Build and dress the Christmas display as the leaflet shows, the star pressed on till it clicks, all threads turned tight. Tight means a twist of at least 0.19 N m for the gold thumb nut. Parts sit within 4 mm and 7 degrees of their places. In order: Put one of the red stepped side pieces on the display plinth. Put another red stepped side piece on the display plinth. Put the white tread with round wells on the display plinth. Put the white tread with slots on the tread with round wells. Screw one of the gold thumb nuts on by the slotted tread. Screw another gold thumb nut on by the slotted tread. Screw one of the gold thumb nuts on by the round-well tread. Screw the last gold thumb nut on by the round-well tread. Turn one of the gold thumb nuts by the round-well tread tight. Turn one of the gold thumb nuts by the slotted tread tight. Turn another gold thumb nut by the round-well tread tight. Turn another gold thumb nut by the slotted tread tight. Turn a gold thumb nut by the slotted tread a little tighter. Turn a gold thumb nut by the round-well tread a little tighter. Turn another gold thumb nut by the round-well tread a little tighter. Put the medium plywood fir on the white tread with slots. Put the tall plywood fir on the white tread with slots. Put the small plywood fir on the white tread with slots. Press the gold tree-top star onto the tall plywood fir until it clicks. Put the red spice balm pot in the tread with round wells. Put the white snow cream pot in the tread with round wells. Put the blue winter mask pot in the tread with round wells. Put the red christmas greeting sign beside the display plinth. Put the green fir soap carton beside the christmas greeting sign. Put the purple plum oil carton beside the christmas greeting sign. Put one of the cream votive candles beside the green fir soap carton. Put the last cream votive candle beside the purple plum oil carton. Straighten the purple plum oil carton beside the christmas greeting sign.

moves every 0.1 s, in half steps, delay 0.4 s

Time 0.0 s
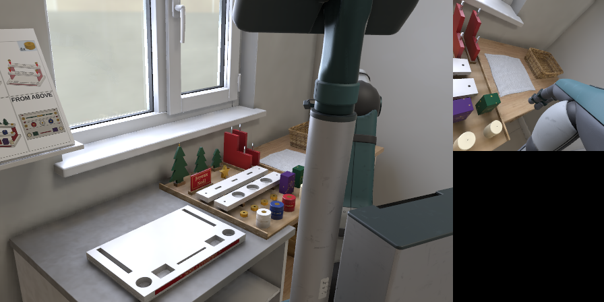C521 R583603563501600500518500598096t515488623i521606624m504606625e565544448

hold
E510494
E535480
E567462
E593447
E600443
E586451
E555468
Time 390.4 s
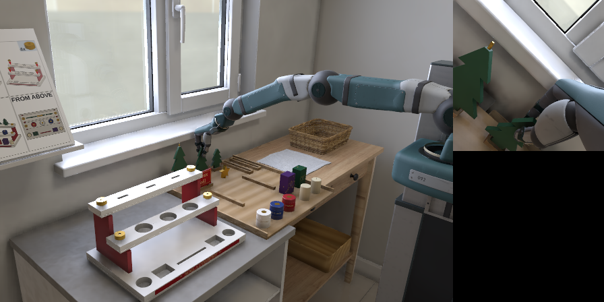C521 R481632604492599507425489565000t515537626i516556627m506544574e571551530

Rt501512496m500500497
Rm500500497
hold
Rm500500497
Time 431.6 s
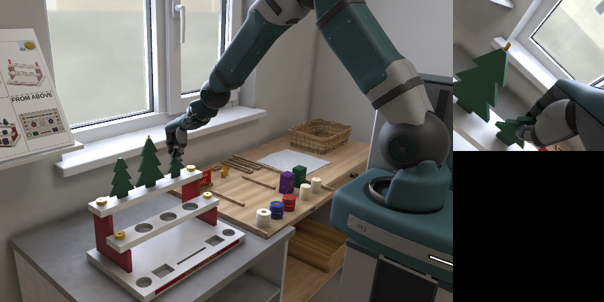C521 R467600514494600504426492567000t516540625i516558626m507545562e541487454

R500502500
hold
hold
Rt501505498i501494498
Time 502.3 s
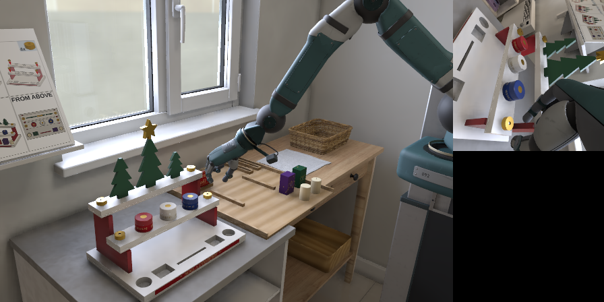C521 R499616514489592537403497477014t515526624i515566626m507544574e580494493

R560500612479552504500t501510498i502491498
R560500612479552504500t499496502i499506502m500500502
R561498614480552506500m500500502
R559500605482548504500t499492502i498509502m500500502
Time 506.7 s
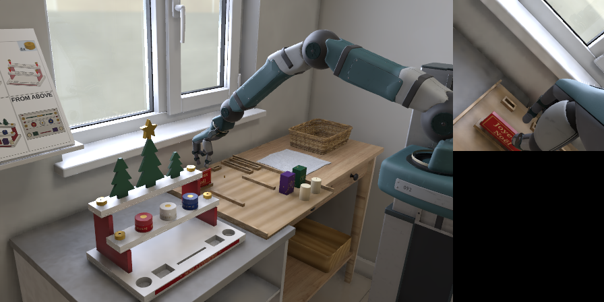C521 R483630574500600500425500566011t515529624i515565625m506544574e560525512

R500522500
hold
hold
Rt500506500i500495500
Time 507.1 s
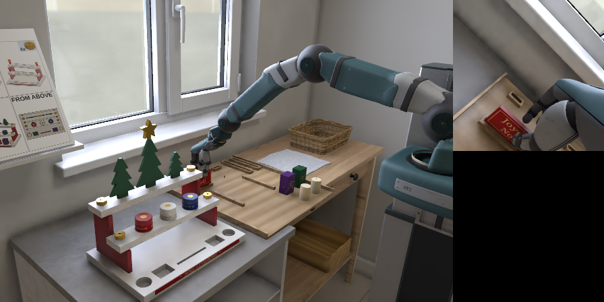C521 R482640575501600499425502566011t515529624i515565625m506544574e558534513

hold
Rt500506500i500495500
R500500500t500505500i501495500
Rt500504500i501495500
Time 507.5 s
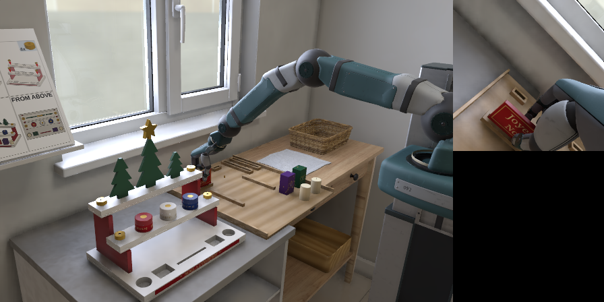C521 R482643575501600499425501566011t515529624i515565625m506544574e558536514

Rt500505500i501495500
Rt500505500i500495500
Rt500501499i500498499
Rt501505498i501494498m500500499
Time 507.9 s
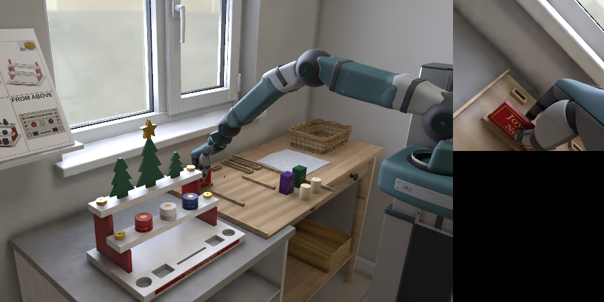C521 R482643575501600499425501566000t515536625i516558626m506544574e558536514

Rt501509496i502491496m500500497
Rt501511496i502490496
Ri502490496m500500497
Rm500500497
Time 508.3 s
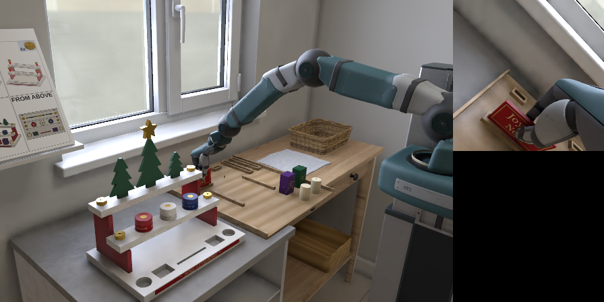C521 R482643575501600499425501566000t515538625i516556626m506544574e558536514

Rm500500497
Rm500500497
R500496500
R500476500m500500497
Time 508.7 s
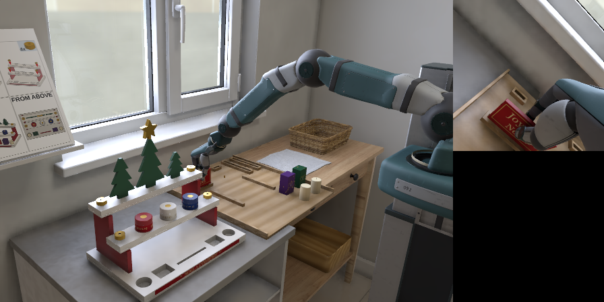C521 R482643575501600499425501566000t516539624i517555625m506544571e558536514

R504456493
R527456468500500503500m500500497
R553470439500502503500
R568482421499502501500
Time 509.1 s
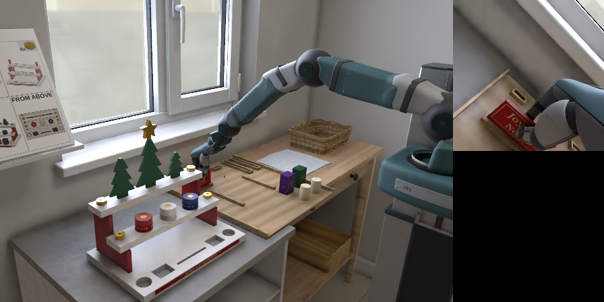C521 R482642575501600499425501566000t516539624i517555625m506544567e558536514

R575490414497502503500m500501498
R578494411
R580494410499500501500
R578494409499500501500
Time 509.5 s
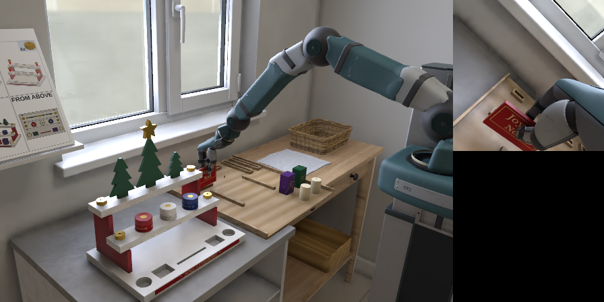C521 R489634566499600499425499566000t515539624i517555625m507544564e561522511

R578496409496500501500
R577496410496500501500
R577496410
R577496410497498503500
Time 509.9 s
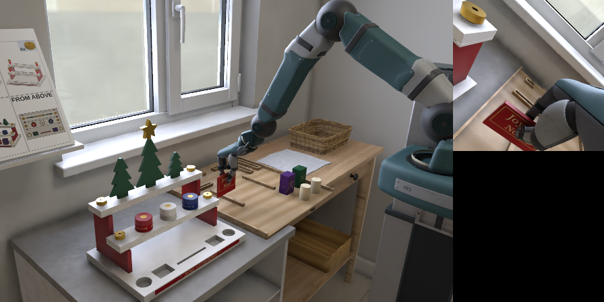C521 R509632545496600499425498567000t515539624i517555625m507545563e567503502

R571496416
R543498447
R514500480
R500502497499500499500
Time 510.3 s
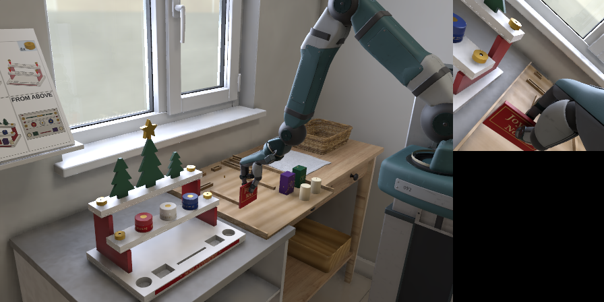C521 R526631525494600497425497566000t515539624i517555625m507545563e571494496

Rt502509497
hold
hold
B503500500
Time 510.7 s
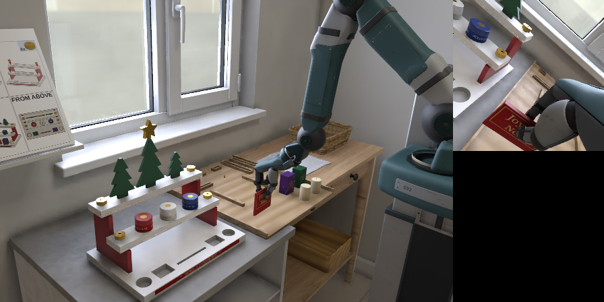C521 R531631518493600497425497566000t515539624i517555625m507545563e572493494

B511500500
B523500500
B536500500
R497500497 B546500500
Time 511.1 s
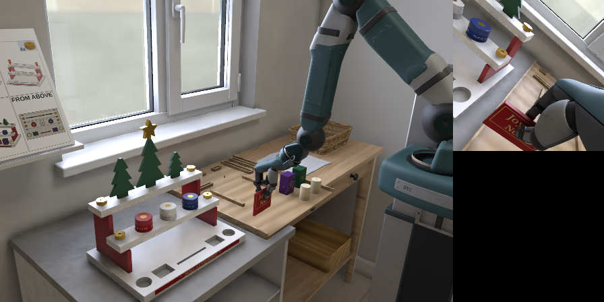C521 R531631518494600496425498566000t515539624i517555625m507545563e572493494

B554500500
B559500500
B562500501
B563500501
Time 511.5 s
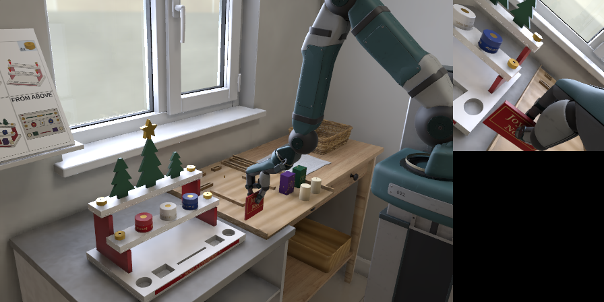C521 R521631508493600496425498566000t515539624i517555625m507545563e562493484

B562500500
B557500500
B550500500
B541500500
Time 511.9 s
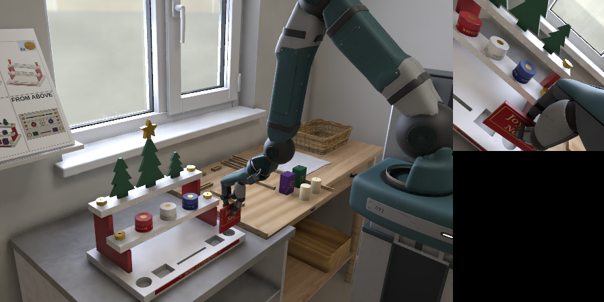C521 R504631491494600496425498566000t515539624i517555625m507545563e548493470

B530500500
Rt503509497 B518500500
hold
hold
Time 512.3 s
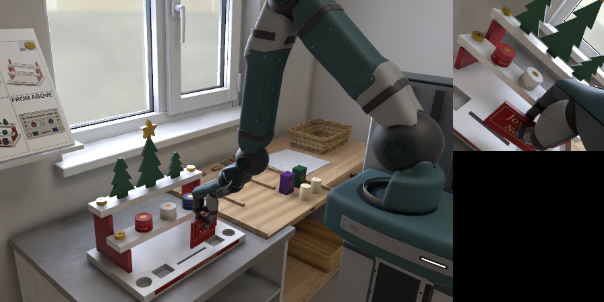C521 R487631474494600496425498566000t515539624i517555625m507545563e530493452

R501514507497510508500 B500500500
R501528510494518514500
R499528507496514510500
R501518504
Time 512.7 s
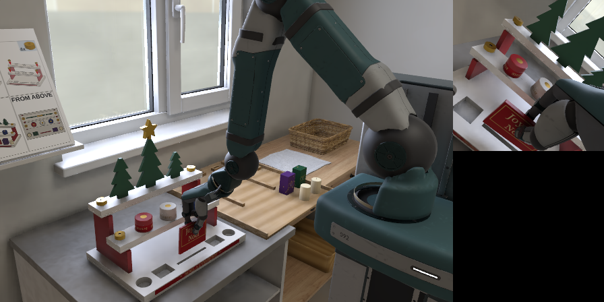C521 R483631470494600496425498566000t516539624i517555625m507545563e524493446

hold
hold
R500500500
hold
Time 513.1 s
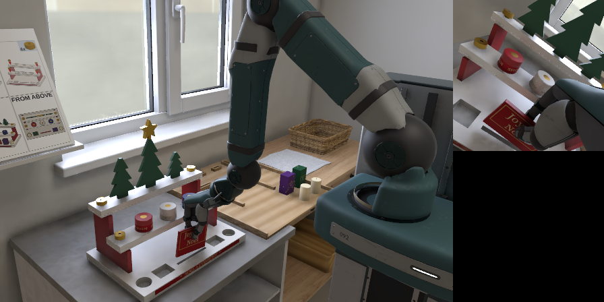C521 R482636471486599494431495573000t516539624i517555625m507545563e521497449

hold
R497504500501498499500
R494506500503496500500
R497506500
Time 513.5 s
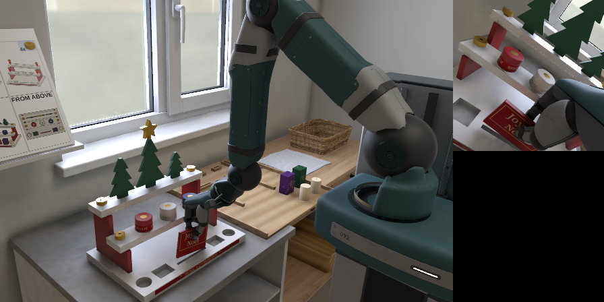C521 R483636471486599494431495573000t516539624i517555625m507545563e520498450

R500504500
R503504500
R504502499
R503502500
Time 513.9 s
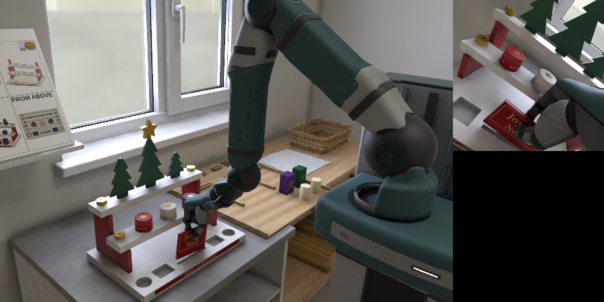C521 R482637471487599495430494571000t516539624i517555625m507545563e519500450

R503502503501500499500
R503504506
R504504507
R504506504
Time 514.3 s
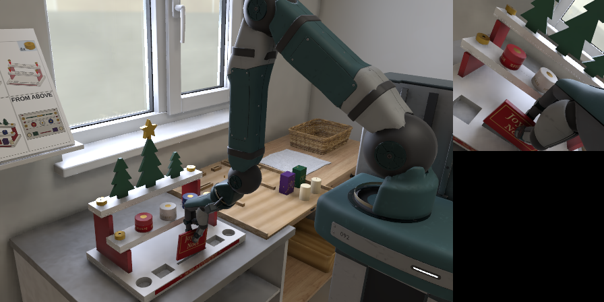C521 R483638471487599496430494571000t516539624i517555625m507545563e519500450

R501508501
R500508500
R500508500
R500510500
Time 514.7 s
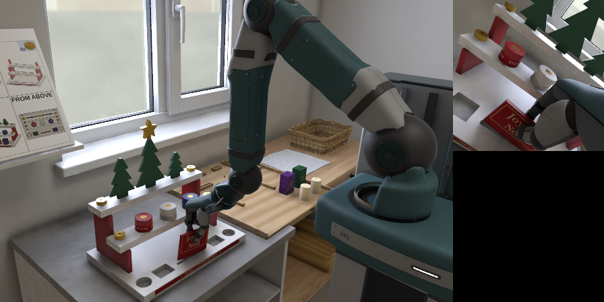C521 R483639472487599496430494572000t516539624i517555625m507545563e519501451

R501510501
hold
hold
hold
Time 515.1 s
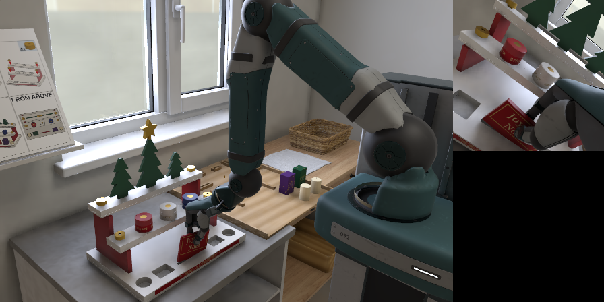C521 R483641472487599496430494572000t517539624i517555625m507545563e518502452

R500506497500498500500
R497508494
R494508494499498499500
R494508494499498499500
R497504497500498500500
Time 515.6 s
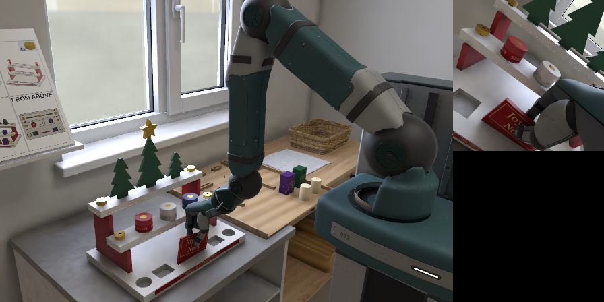C521 R483641472487599496430494571000t518539624i517555625m507545563e517503452

R499500499
hold
hold
Rt500509497
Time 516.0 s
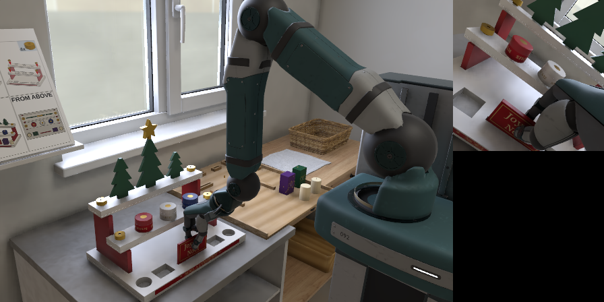C521 R482643471488599496429494570000t517539624i517555625m507545563e516505452

hold
hold
R499500499
hold
hold
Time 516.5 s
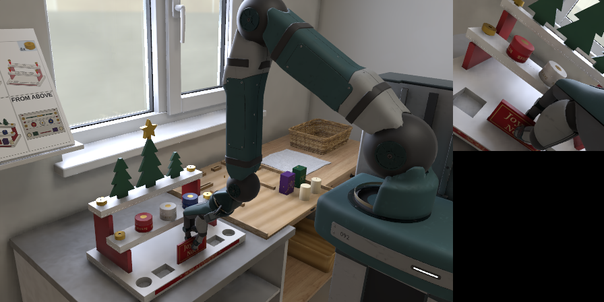C521 R482643471488599496429494570000t517539624i517555625m507545563e516505452

hold
Rt500505499i500495499
Rt501500500i500499500
Rt500498500i500502500
Rt500496500i500504500
Rt499491500i499509500m500500502
Ri499509500m500497504
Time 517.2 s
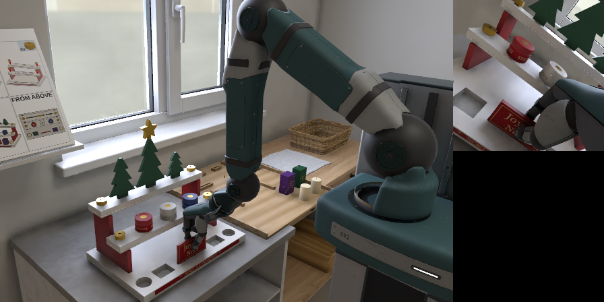C521 R482643471488599496429494570000t516538624i517555626m507545563e516505452

Ri499506500m500499507
Ri499502500m500500504
Rm500500503
Rm500501504
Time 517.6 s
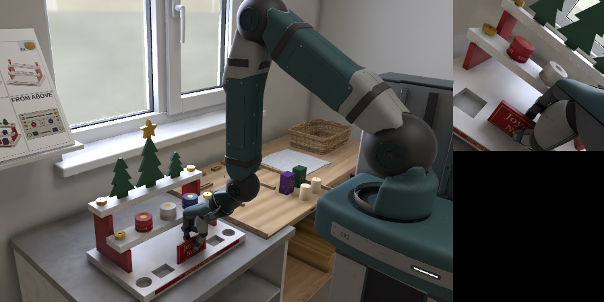C521 R482643471488599496429494570006t516532624i517562626m507545564e516505452

R500490500
R500472500m500501503
R503456500m500500502
R506450503501498499500
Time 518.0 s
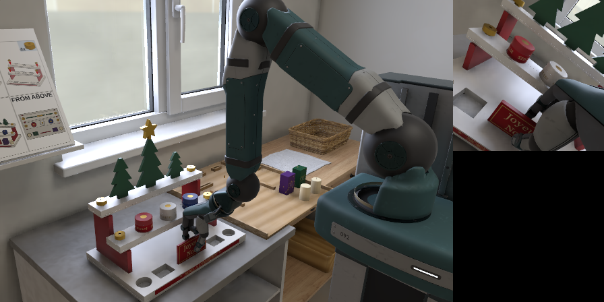C521 R482643471488599496429494570011t516528624i515566626m507543570e516505452

R521452510504494490500t500488500i500511500m500500502
R547458522504490479500t500486500i500514500
R547468524504490479500
R525484514503494489500
